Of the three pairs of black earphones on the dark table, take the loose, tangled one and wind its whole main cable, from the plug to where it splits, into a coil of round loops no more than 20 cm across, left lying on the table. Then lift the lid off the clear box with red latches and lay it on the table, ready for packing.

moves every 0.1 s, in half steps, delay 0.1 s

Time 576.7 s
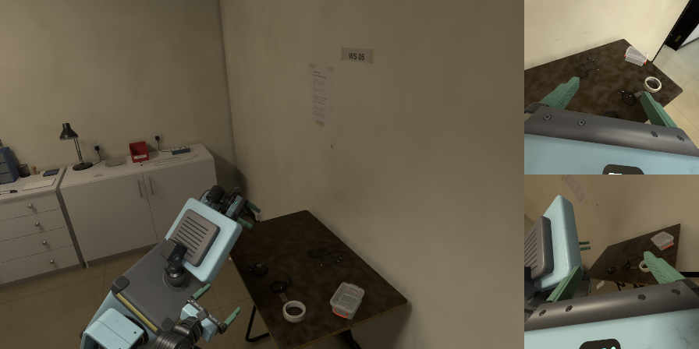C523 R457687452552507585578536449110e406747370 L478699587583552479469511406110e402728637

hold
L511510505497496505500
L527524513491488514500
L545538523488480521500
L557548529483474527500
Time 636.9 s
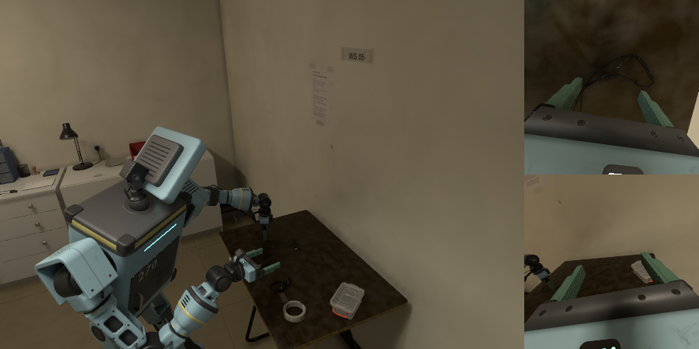C523 R494694509582509557557500418100e394728441 L489765657499600501504499600100e417688636

L499502497500472500500e495586454
L498506495500468500500e505606432
L499506493500462500500e527608413
L499506493501456503500e546594405
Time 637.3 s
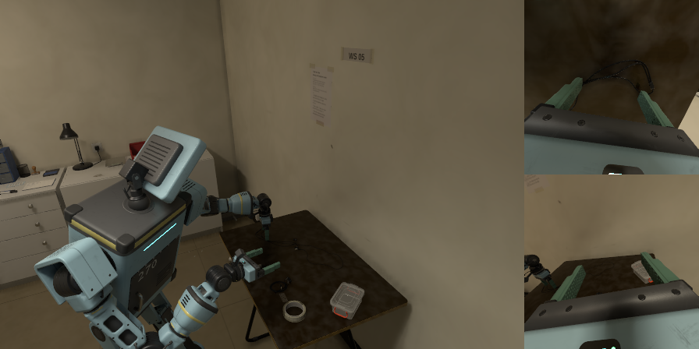C523 R494694509582509557557500418100e394728440 L489765657500600501481499598100e417703627

L499510493501462503500e548562421
L500512496501476503500e534532450
L498514499502488501500e518514475
L498514499e505506489
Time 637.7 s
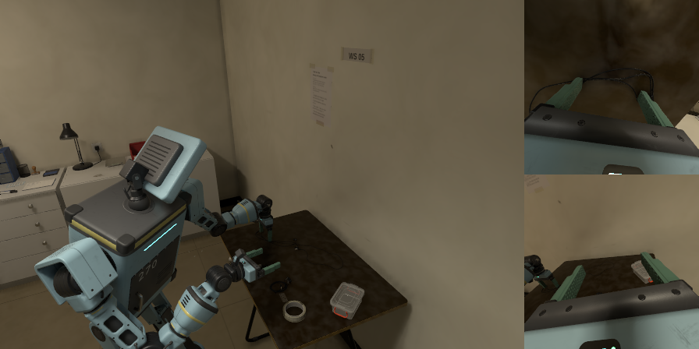C523 R494694509582509557557500418100e394728441 L489766657499600500456499590100e426717611

Le502502496
hold
L500510500
hold
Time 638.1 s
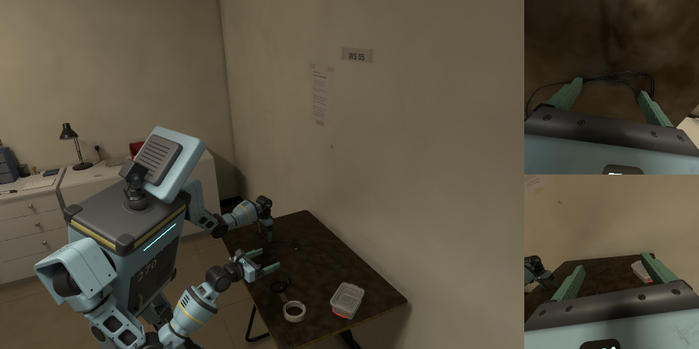C523 R494694509582509557557500418100e393728440 L488767657500600500454500589100e427718610

hold
L500504500
L501498503
L501494507
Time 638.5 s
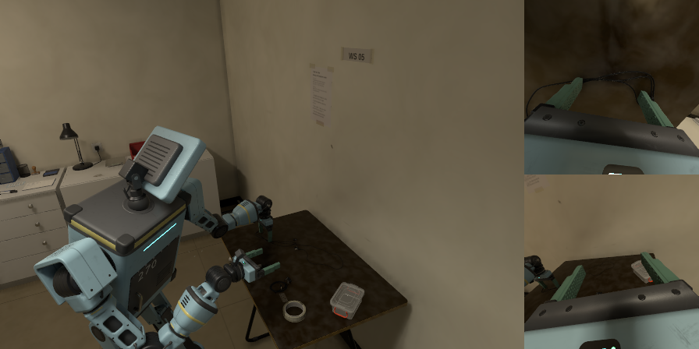C523 R494694509582509557557500418100e393728440 L488767657500600500454500589100e427718610

L500492513
L499494522500500500500
L497496525e501482522
L498498519e495484520
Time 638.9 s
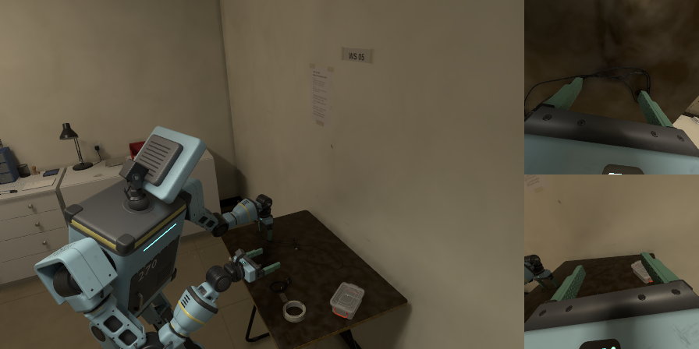C523 R494694509582509557557500418100e394728440 L488766660499600501454499589100e427716612

L499500513e495490515
Le497494507
L501500503
hold
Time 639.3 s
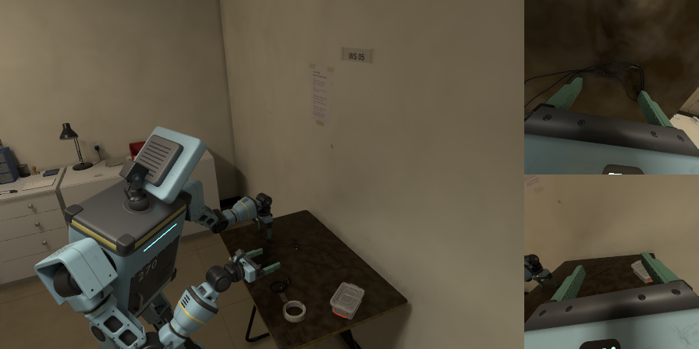C523 R494694509582509557557500418100e394728440 L488766662499600500454499589100e426714615

hold
L498500499500500500470
L496500500
L491500500499502497500
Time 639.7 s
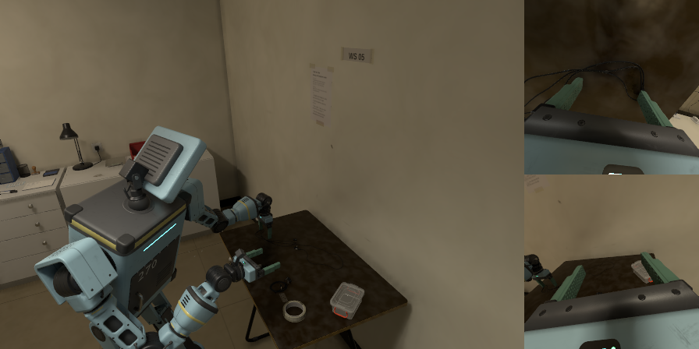C523 R494694509582509557557500418100e394728440 L488765663499600501454499589092e427713615

L492500498
hold
L500502500
L500504500
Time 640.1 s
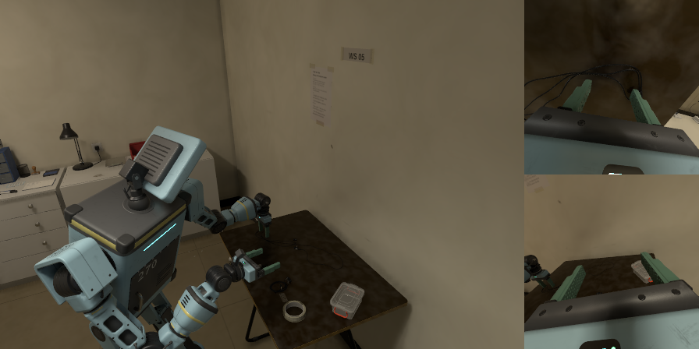C523 R494694509582509557557500418100e393728440 L487765662500600500455500589070e425714615

L500506500
L500506500
L500506500
L500506500
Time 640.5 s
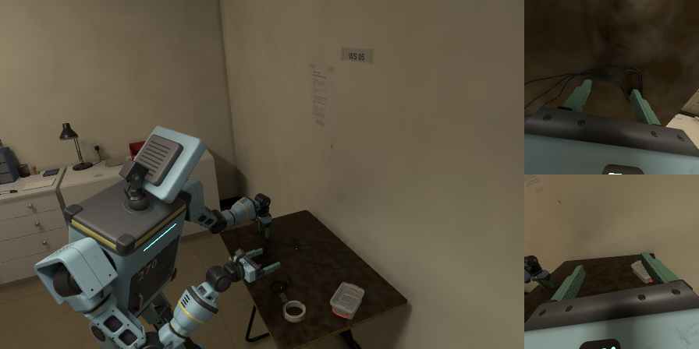C523 R494694509582509557557500418100e393728440 L487767663500600500455500589070e425714615

L500506500
hold
L500506500
L500508500
L500500500
hold
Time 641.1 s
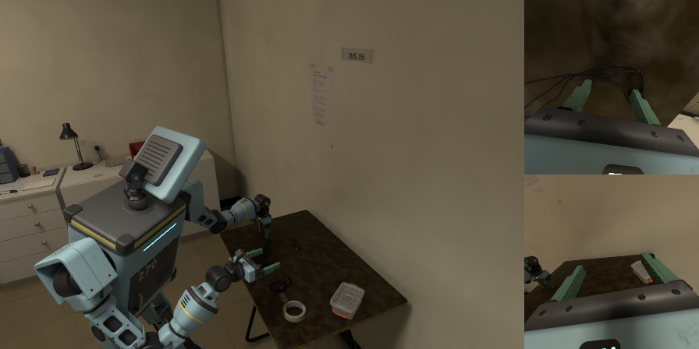C523 R494694509582509557557500418100e393728440 L487767663500600500455500589070e425714615

hold
hold
hold
hold
L503502499500500500540
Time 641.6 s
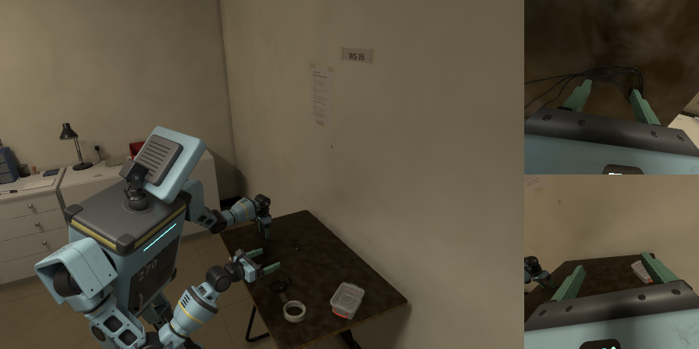C523 R494694509582509557557500418100e393728440 L487767663500600500455500589070e425714615

L503506493
L506510483
L506512478499506502500
L504512478499516502500
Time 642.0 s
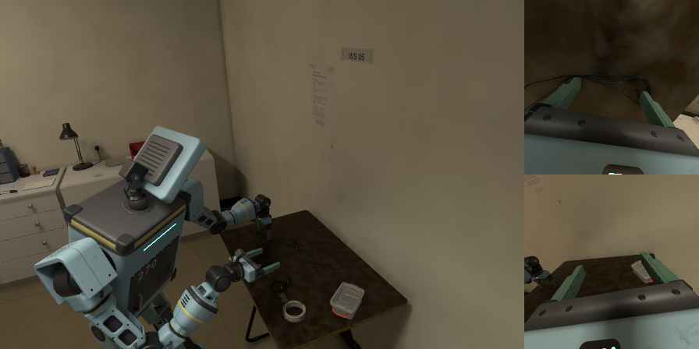C523 R494694509582509557557500418100e394728440 L487767661501600500455500589108e425715614

L501512483499530502500
L498512490499542502500
L495512496498560504500
L493510497497576503500
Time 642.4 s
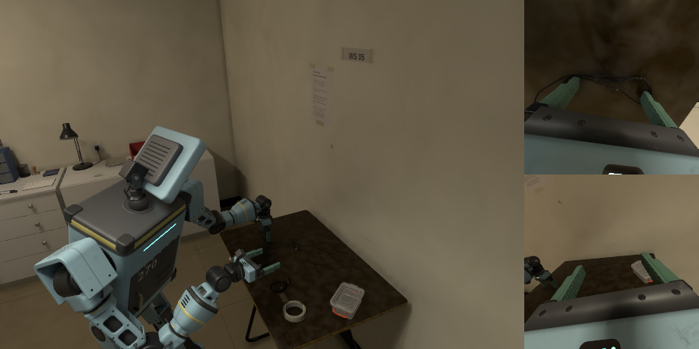C523 R494694509582509557557500418100e393728440 L488767659501600501477500597110e423715615

L494510499497582503500
L504510502496584500500
L509510500496586498500
L510510498495588497500
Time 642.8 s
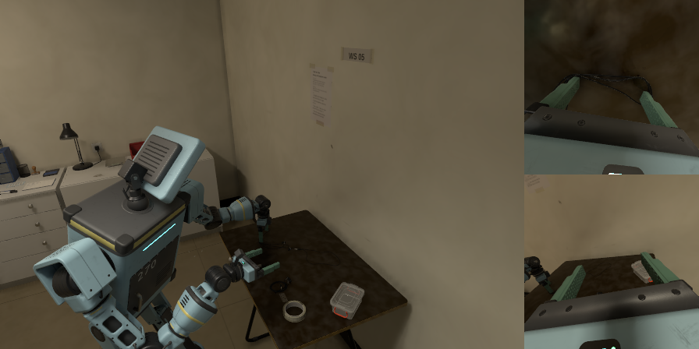C523 R493694509582509557557500418100e393728440 L487768659499600502534499594109e420711620

L506510496494586499500
L502510496494586499500
L503510497495586502500
L504510495495586502500
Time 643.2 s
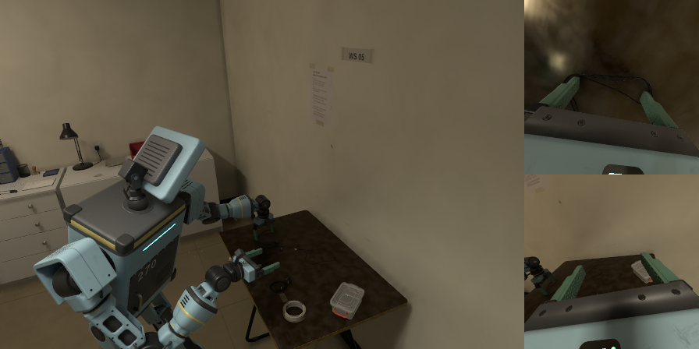C523 R493694509582509557557500418100e393728440 L487768659501600502582498557110e418707624

L501510494495586502500
L499510493495586502500
L499510493496586505500
L499510493496586505500
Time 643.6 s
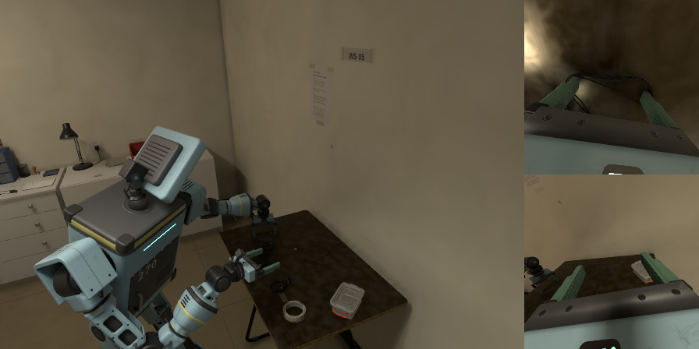C523 R494694509582509557557500418100e393728440 L488768660502600501600498501110e416702628

L497512492496586505500
L496512494497586505500
L494510495497586505500
L491512496497586505500
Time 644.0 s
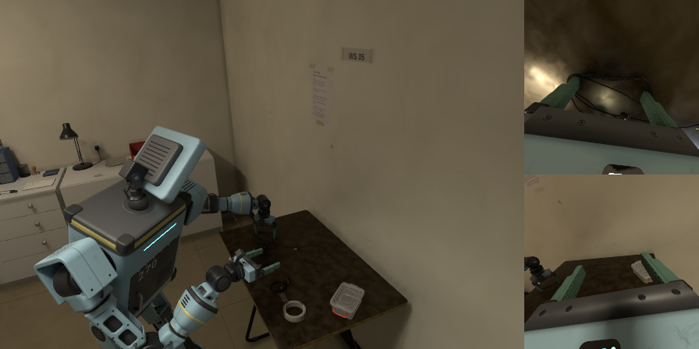C523 R494694509582509557557500418100e393728440 L489768659502600501583499444110e417698631

L491512496497586505500
L494512499500586504500
L492512498500586504500
L490514498500586504500
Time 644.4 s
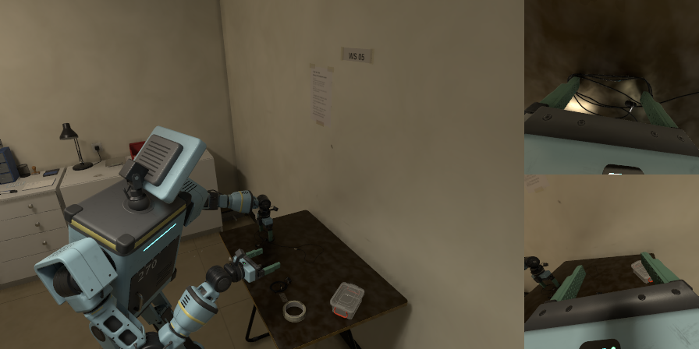C523 R494694509582509557557500418100e393728440 L489768659502600500536499407110e417694633

L489514499500584504500
L490514502500586504500
L490514502500586504500
L490516502501586503500
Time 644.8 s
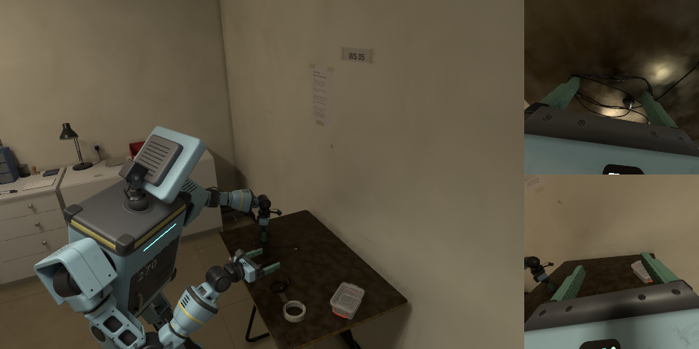C523 R494694509582509557557500418100e393728440 L489769659501600500476500403109e418690635

L490516502499586502500
L488516503500586504500
L493514501500586504500
L496514500500586504500
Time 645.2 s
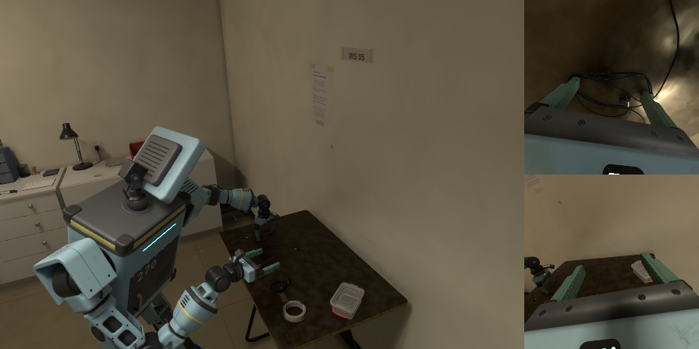C523 R493694509582509557557500418100e393728440 L488769659501600500426501433109e419687636

L495514502499586502500
L496514500498586504500
L492512507501586503500
L495512496498586504500
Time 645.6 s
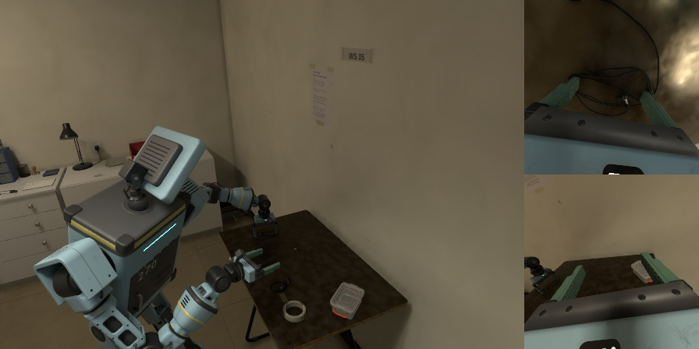C523 R494694509582509557557500418100e393728440 L488769659501600500401501487110e420684637

L495510502501586503500
L494510495498586504500
L495510497500584504500
L495510497498578504500
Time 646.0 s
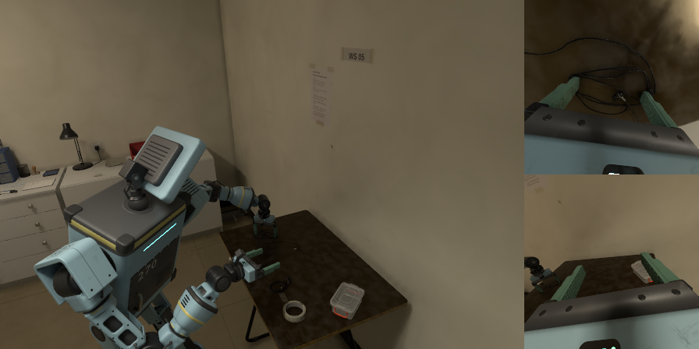C523 R494694509582509557557500418100e394728440 L489769659502600501411501546110e420682638

L492510494497570505500
L493510497500564504500
L493510497500558504500
L492510498500552504500
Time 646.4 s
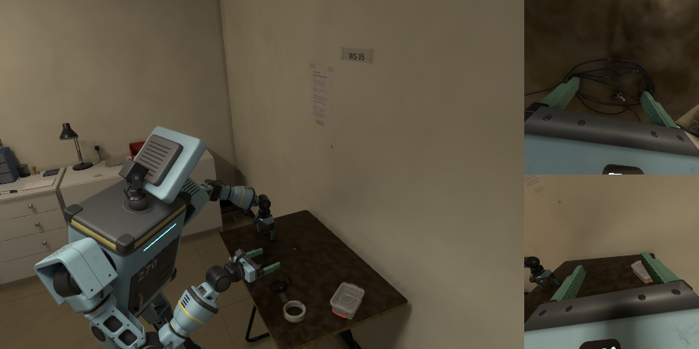C523 R494694509582509557557500418100e394728440 L489769659501600500442501581110e421681638

L491510500501544503500
L494510499501534503500
L494510499501520503500
hold
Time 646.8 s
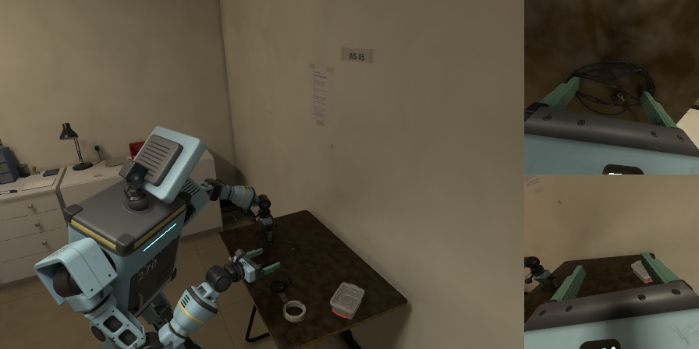C523 R494694509582509557557500418100e393728440 L489769659501600499464501593110e422680638

hold
hold
hold
L497490501503504503491
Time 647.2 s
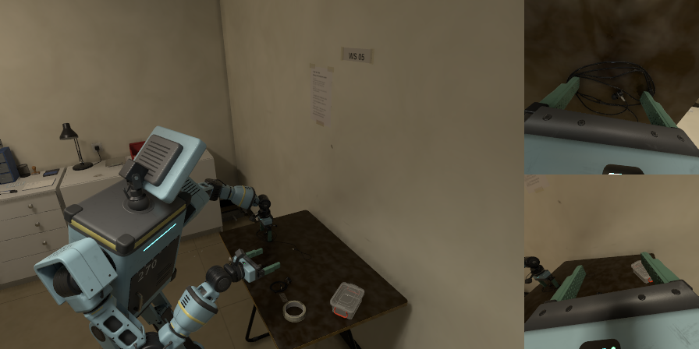C523 R494694509582509557557500418100e393728440 L489769659501600499465501594110e421680638

L494480499502504505500
L498476499503496503500
L497482501502480501500
L501488503503446499500
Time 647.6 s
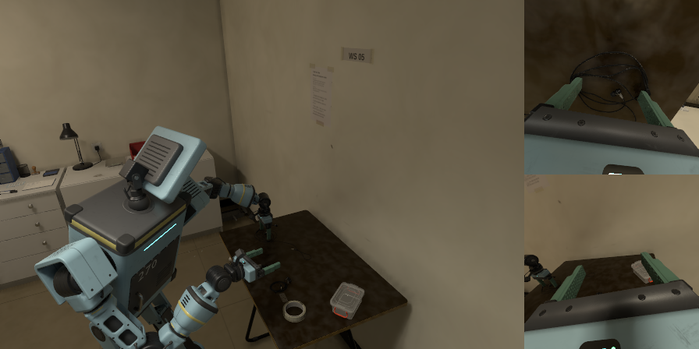C523 R494694509582509557557500418100e394728440 L488765658499600501463499593101e421678639

L499496502503412499500
L499500502503396499500
L497500503501392498500
L497500503501392498500e496514498
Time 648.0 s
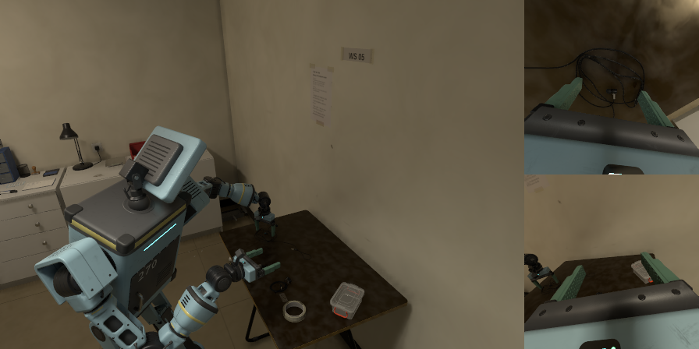C523 R494694509582509557557500418100e394728440 L488764659499600501414498551101e420677639

L497500501503392499500
L499500502503390499500
L499500502503392499500
L499500502503392499500
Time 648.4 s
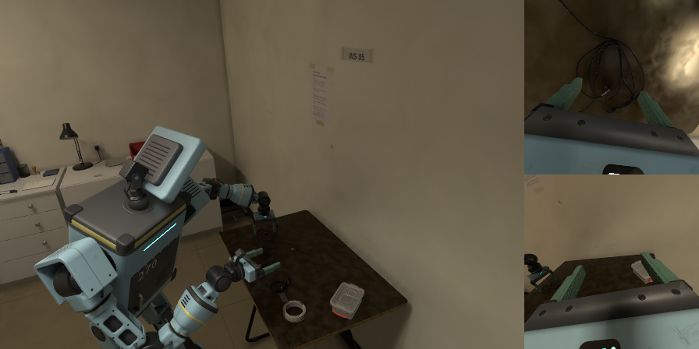C523 R494694509582509557557500418100e393728440 L487764659499600500404499472101e419679639

L499500502503392499500
L497500501503392499500e493514497
L497500501503392499500
L497500501503392499500
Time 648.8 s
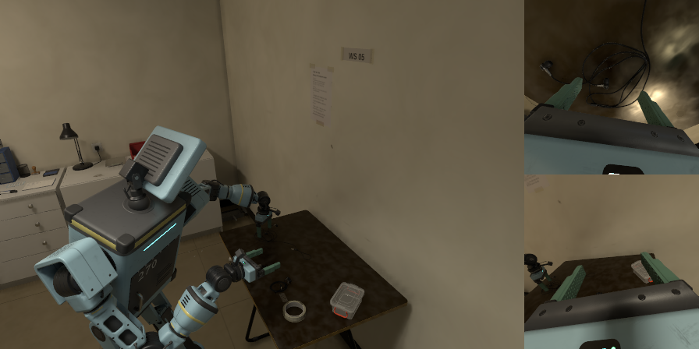C523 R494694509582509557557500418100e393728440 L487764660498600500454500411101e418681638

L499500502503392499500
L499500502503392499500e495514496
L499500502504392500500
L497500501504392500500
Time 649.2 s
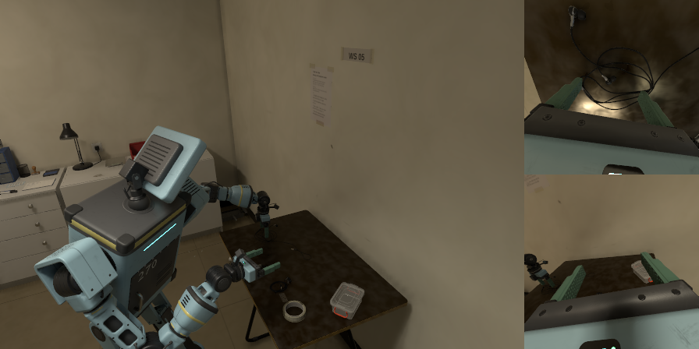C523 R494694509582509557557500418100e393728440 L487764660499600500534501406101e417684638

L497500501503392499500
L497500501503392499500e494520493
L499500502503392499500
L499500502503394499500
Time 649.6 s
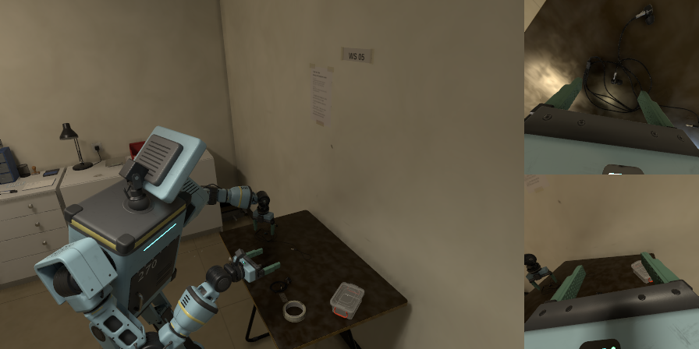C523 R494694509582509557557500418100e393728440 L486763661499600501591502459101e416687637

L497500501503392499500
L497500501504392500500
L498502499503392499500e498522490
L500500500503392499500
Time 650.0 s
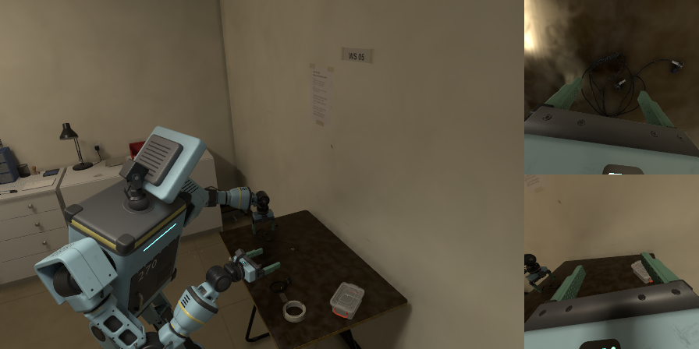C523 R494694509582509557557500418100e394728440 L486763661499600501592501538101e415690635

L499500502502392501500
L497500501502392501500
L497500501504394500500e500524487
L497500501504402500500
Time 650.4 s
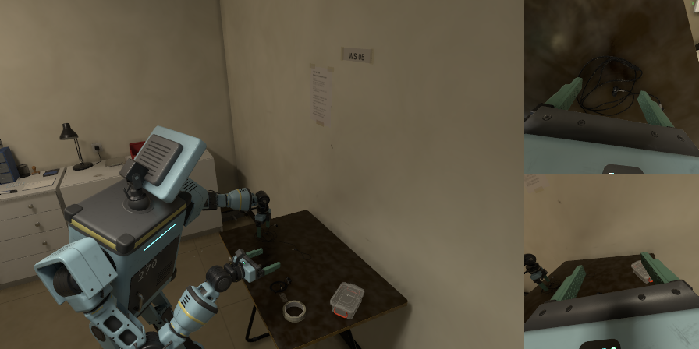C523 R494694509582509557557500418100e393728440 L486763661499600500535500593101e415694633

L500500500503414499500
L500504500502432501500e506536477
L500506500502446501500e521572444
L500510496500458500500e533580429
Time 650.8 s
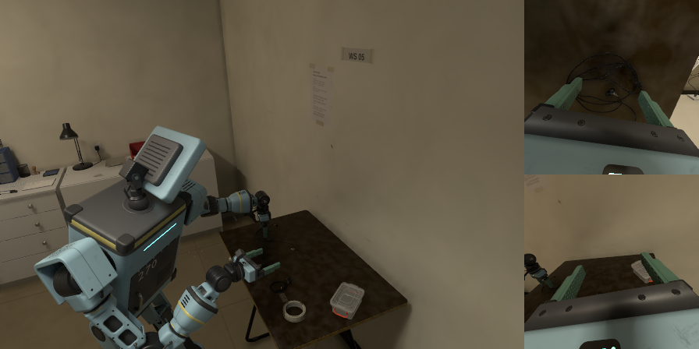C523 R494695509582509557557500418100e393728440 L486763662498600501477498597101e416700629

L500512496500472500500e533554443
L497512497499484502500e522528466
hold
hold
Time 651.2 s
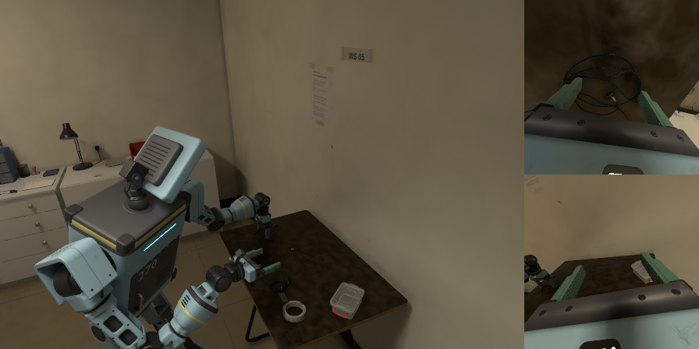C523 R494694509582509557557500418100e393728441 L486765662499600500458499591101e422713618

hold
L503498499503498499465e503506493
L503496497502490496500e510516478
L503498497499486497500e519522469
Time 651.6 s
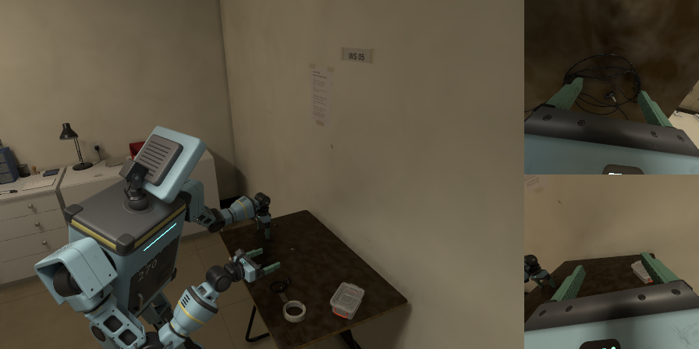C523 R494694509582509557557500418100e393728440 L486765662499600501457499590091e423713617

L502500496500484500500e525520470
L502502496500486500500e521514474
L503500499500490500500
L500504500500494500500
